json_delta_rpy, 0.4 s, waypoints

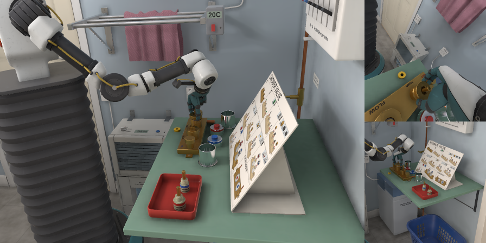R 518 -285 77, 0 0 -100, 18 98 0, 43, tips 15 16 124, 24 75 125, 6 75 125, -10 43 56, -22 42 51. Base. Camera 10 -1321 592, 36 83 -43, 90 -42 -7

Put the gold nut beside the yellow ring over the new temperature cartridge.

{"arm": {"position": {"x": 0.0, "y": 0.0, "z": -14.0}, "grip": 0.31, "thumb": {"thumb_x": 1.7, "thumb_y": 19.8, "thumb_z": -3.6}, "index": {"index_x": -1.1, "index_y": -10.1, "index_z": -1.7}, "middle": {"middle_x": 0.7, "middle_y": -10.0, "middle_z": -3.4}, "ring": {"ring_x": -0.3, "ring_y": -0.6, "ring_z": 0.0}, "little": {"little_x": 0.4, "little_y": 0.0, "little_z": -0.1}}}
